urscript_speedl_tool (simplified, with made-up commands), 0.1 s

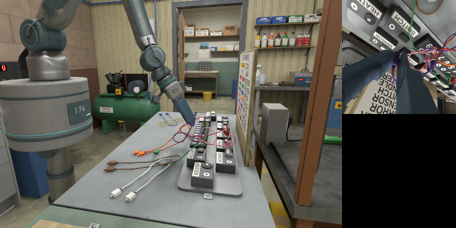R 65 209 708, 52 86 -1, -17 12 98, 11. Base. Camera 1237, 0 25 97, 100 2 0

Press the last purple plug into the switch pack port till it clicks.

speedl(in_tool([0.056, -0.099, 0.161, -0.19, -0.53, 0.55]), a=5)
rq_move(255)
set_base([0.000, 0.000, 0.00])
